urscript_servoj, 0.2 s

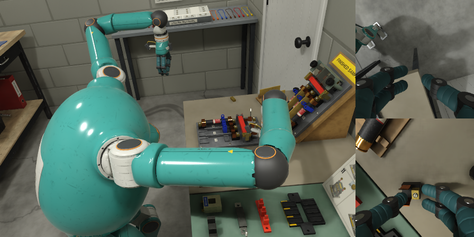R joints 108 62 -78 98 99 -93 20, 500 -189 41, -11 -9 -99, 77 62 -15, 19, tips 0 -19 145, 12 18 146, -12 17 147. L joints 96 120 -57 126 117 -94 -94, 333 397 170, -1 0 -100, 61 79 -1, 19, tips 0 18 145, 12 -18 147, -12 -17 147. Torso joints 408. Base. Camera 82 -790 772, 18 79 -59, 95 -30 -11
servoj([1.8785, 1.0779, -1.3655, 1.7032, 1.7201, -1.6244, 0.3567]) # right
rq_move(216) # right
set_thumb([0.000, -0.019, 0.145]) # right
set_index([0.012, 0.018, 0.146]) # right
set_middle([-0.012, 0.017, 0.147]) # right
servoj([1.6788, 2.0977, -0.9934, 2.1933, 2.0412, -1.6337, -1.6400]) # left
rq_move(217) # left
set_thumb([0.000, 0.018, 0.145]) # left
set_index([0.012, -0.018, 0.147]) # left
set_middle([-0.012, -0.017, 0.147]) # left
set_torso([0.408])
set_base([0.000, 0.000, 0.0000])

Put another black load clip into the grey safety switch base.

servoj([1.8575, 1.0759, -1.3699, 1.7115, 1.6984, -1.6009, 0.3618]) # right
set_thumb([0.000, -0.019, 0.146]) # right
set_index([0.012, 0.018, 0.147]) # right
set_middle([-0.012, 0.018, 0.147]) # right
set_index([0.012, -0.017, 0.146]) # left
set_middle([-0.012, -0.018, 0.147]) # left
set_base([0.000, 0.000, -0.0001])
